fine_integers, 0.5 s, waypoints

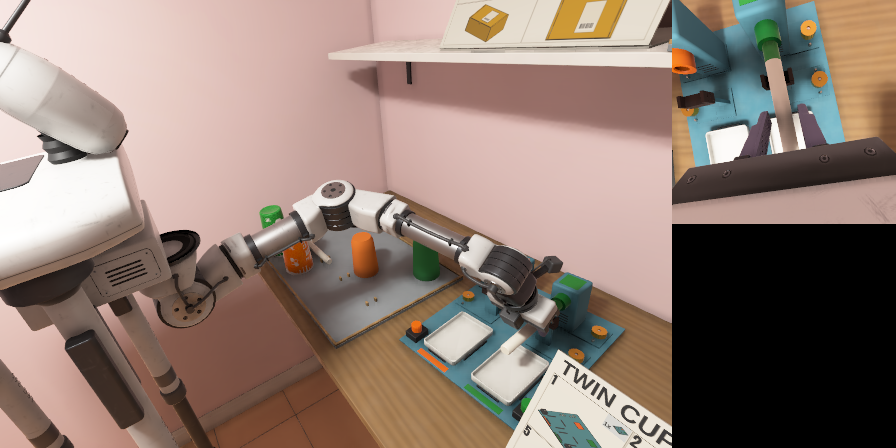R 828 -342 904, 49 5 -87, 10 -100 0, 36. Base. Camera 271 -697 1508, 37 80 -48, 86 -48 -15
82828,-34243,90393,-30113,-1487,-7882,3637,0,0,0

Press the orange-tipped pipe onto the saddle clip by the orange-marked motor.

81862,-29378,97867,-30529,-2699,-7384,3637,5,-12,-1
